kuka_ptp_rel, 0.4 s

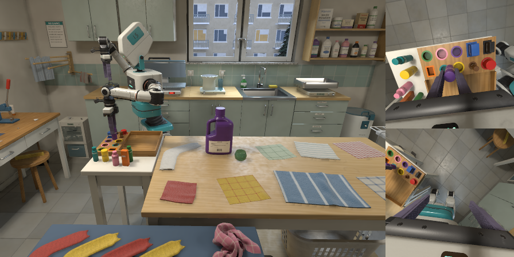R joints 150 27 -100 100 -35 99 -107, 293 -84 386, 0 0 -100, 0 -100 0, 128. L joints 96 75 -90 119 -86 95 13, 377 344 116, 0 0 -100, -51 -86 0, 32. Torso joints 373. Base. Camera 620 1790 681, -46 -81 -37, -87 49 0

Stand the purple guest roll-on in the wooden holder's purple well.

R: PTP_REL {A1 0.01, A2 -0.06, A3 0.02, A4 -0.03, A5 0.02, A6 0.00, A7 0.03}
L: PTP_REL {A1 -1.72, A2 -10.13, A3 0.44, A4 -2.90, A5 -0.60, A6 -1.29, A7 7.17}
L: GRIP(28.5)
